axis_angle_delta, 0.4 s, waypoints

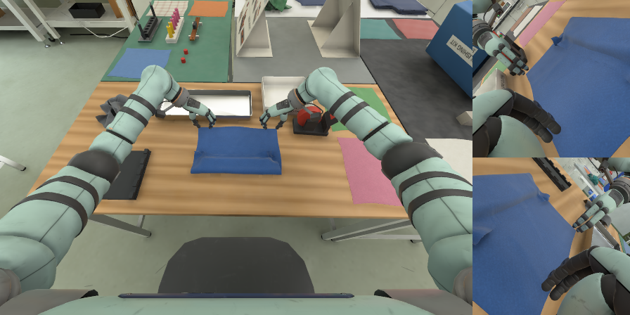R 561 -129 854, 0 5 -100, 3 100 5, 30, tips 13 18 104, 18 61 105, 3 61 105. L 567 117 852, -1 -6 -100, 3 100 -6, 30, tips 13 -18 104, 17 -60 105, 3 -61 105. Base. Head 0 52. Camera 136 0 1348, 51 0 -86, 0 -100 0

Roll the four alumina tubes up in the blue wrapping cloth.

right position: 0.5 0.0 -1.8; rotation: -0.60 -0.71 -0.37 0.2; gripper: 3.0; thumb: 0.0 0.0 0.0; index: 0.0 0.0 0.0; middle: 0.0 0.0 0.0
left position: 0.5 0.3 -1.8; rotation: 0.04 -0.08 -1.00 0.5; gripper: 3.0; thumb: 0.0 0.0 0.0; index: 0.0 0.0 0.0; middle: -0.1 0.0 0.0
base: 0.0 0.0 0.0
